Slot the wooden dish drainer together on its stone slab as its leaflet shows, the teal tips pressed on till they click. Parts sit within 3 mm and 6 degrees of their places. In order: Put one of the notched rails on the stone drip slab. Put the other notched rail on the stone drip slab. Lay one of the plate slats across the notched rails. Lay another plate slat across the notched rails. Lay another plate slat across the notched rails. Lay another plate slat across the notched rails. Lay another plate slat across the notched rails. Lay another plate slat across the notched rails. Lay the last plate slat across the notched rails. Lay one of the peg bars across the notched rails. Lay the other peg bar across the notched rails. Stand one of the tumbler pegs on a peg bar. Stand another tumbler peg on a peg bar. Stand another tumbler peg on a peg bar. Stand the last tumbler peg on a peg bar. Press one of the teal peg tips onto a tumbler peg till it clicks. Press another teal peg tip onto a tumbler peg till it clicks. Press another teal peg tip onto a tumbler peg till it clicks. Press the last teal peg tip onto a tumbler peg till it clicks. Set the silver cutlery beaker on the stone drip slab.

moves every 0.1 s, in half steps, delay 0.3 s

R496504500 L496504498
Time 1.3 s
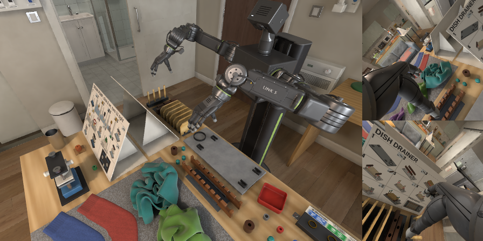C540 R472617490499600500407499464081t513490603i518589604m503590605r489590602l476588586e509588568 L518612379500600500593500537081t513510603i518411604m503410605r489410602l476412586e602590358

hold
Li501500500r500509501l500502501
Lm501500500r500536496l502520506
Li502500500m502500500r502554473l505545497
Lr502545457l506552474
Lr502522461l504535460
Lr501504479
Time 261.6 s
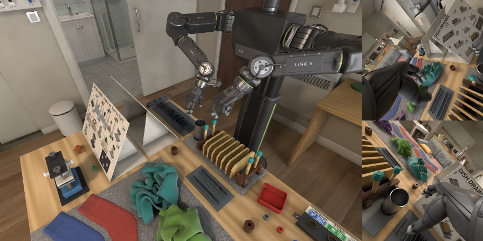C540 R514640445500600501438501421076t512495604i520583605m505584605r492533554l482532549e485560516 L534606384500600500598500520029t513481604i520440605m505440605r492466555l482467550e626553373

Rr500501501
hold
R496504498500500500500
hold
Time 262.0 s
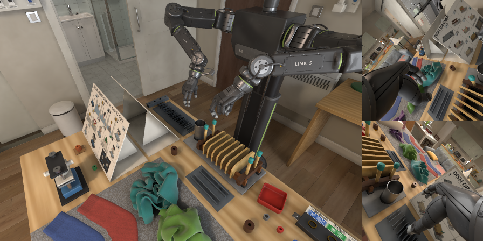C540 R511636452501600501447501415076t512495604i520583605m505584605r492533555l482532550e484556524 L534606384500600500598500520029t513481604i520440605m505440605r492466555l482467550e625553373

hold
hold
hold
hold
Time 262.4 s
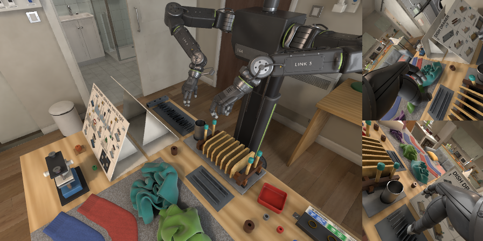C540 R511636452500600501447501415076t512495604i520583605m505584605r492534556l482532550e484556524 L534606384500600500598500520029t513481604i520440605m505440605r492466555l482467550e625553373

hold
hold
hold
hold
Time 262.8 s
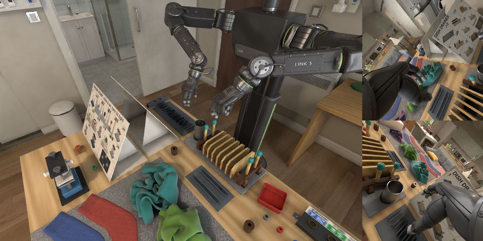C540 R511636452500600501447501415076t512495604i520583605m505584605r492534556l482532550e484556524 L534606384500600500598500520029t513481604i520440605m505440605r492466555l482467550e625553373

hold
hold
hold
hold
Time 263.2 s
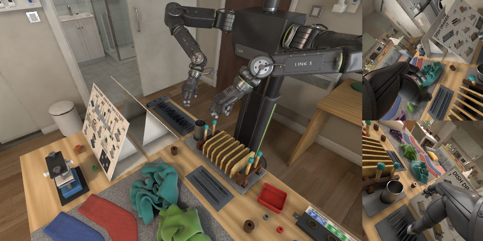C540 R511636452500600501447501415076t512495604i520583605m505584605r492534556l482532550e484556524 L534606384500600500598500520029t513481604i520440605m505440605r492466555l482467550e625553373

done
